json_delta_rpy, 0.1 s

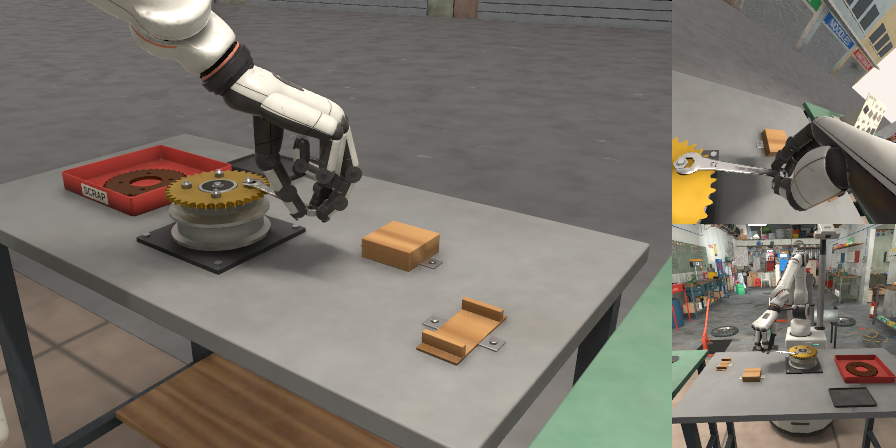R 570 -170 97, 5 -2 -100, 84 -54 5, 7, tips 23 55 175, 36 82 179, 8 86 179, -14 61 80, -31 59 72. Base. Camera 18 -751 409, 66 64 -39, 69 -73 -1

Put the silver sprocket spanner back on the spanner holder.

{"arm": {"position": {"x": 0.3, "y": -3.5, "z": 0.2}, "rotation": {"roll": 0.0, "pitch": 0.0, "yaw": 0.2}, "grip": 0.00}}
